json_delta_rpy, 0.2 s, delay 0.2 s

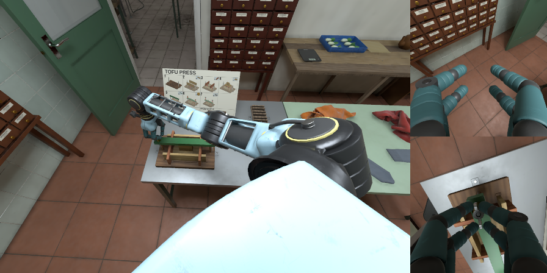R 571 -166 157, 0 0 -100, 48 -88 0, 6, tips 18 -15 132, 19 8 130, -19 15 132, -19 -8 130. L 490 451 399, 78 11 -62, 14 -99 0, 34, tips 19 25 131, 19 -25 131, -19 -25 131, -19 25 131. Base. Head -42 55. Camera 107 -47 757, 42 -38 -82, -67 -74 0

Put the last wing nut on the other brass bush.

{"right": {"position": {"x": -0.4, "y": 0.6, "z": 11.7}, "grip": 0.13, "thumb": {"thumb_x": 0.5, "thumb_y": 1.5, "thumb_z": -0.3}, "index": {"index_x": 0.0, "index_y": 1.0, "index_z": 0.9}, "middle": {"middle_x": 0.0, "middle_y": -1.4, "middle_z": -0.2}}}
